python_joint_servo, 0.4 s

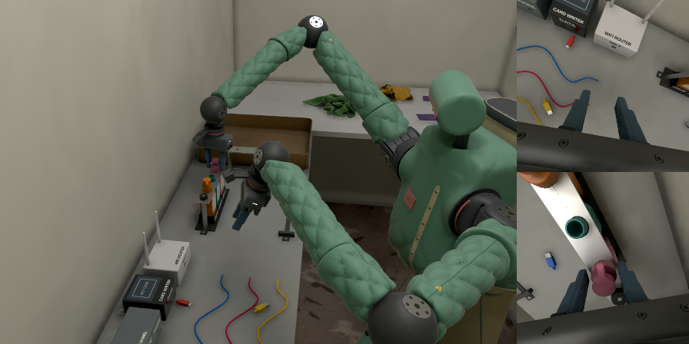R joints -27 131 22 111 121 -68 161, 689 -416 135, 0 0 -100, 79 -61 0, 42. L joints 102 36 -82 117 -96 87 -111, 705 12 205, 39 -16 -91, -23 -97 7, 37. Torso joints 478. Camera 916 1032 948, -22 -84 -50, -97 25 0
right.servo_j([-0.469, 2.289, 0.379, 1.945, 2.109, -1.183, 2.802])
right.gripper.move(0.042)
left.servo_j([1.783, 0.626, -1.426, 2.039, -1.678, 1.511, -1.932])
left.gripper.move(0.037)
torso.move(0.478)

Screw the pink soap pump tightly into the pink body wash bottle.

right.servo_j([-0.448, 2.293, 0.387, 1.932, 2.131, -1.213, 2.790])
